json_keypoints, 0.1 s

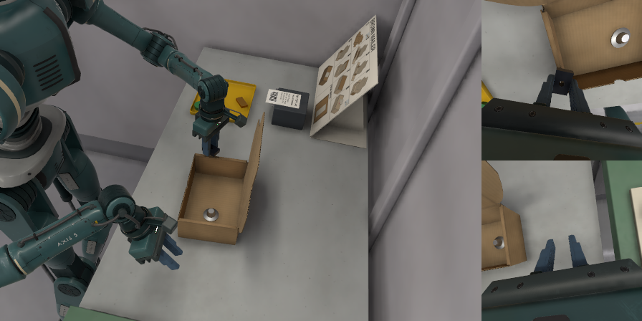R 430 -281 128, 53 -1 -85, -2 -100 -1, 26. L 461 96 114, 1 -1 -100, -48 -88 1, 27. Base. Camera 552 -803 1016, 0 69 -72, 99 9 8
{"right": {"points": [366.3, -280.0, 229.2, 430.7, -257.6, 127.8, 429.8, -303.7, 127.5]}, "left": {"points": [460.2, 97.5, 233.5, 449.7, 75.2, 113.7, 472.2, 116.8, 113.4]}, "base": [0.0, 0.0, 0.000]}

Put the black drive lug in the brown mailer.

{"right": {"points": [366.5, -280.0, 229.5, 430.8, -257.4, 128.0, 429.9, -303.5, 127.7]}, "left": {"points": [460.6, 39.3, 224.5, 456.9, 29.0, 104.6, 466.0, 46.8, 104.5]}, "base": [0.1, 0.0, 0.000]}
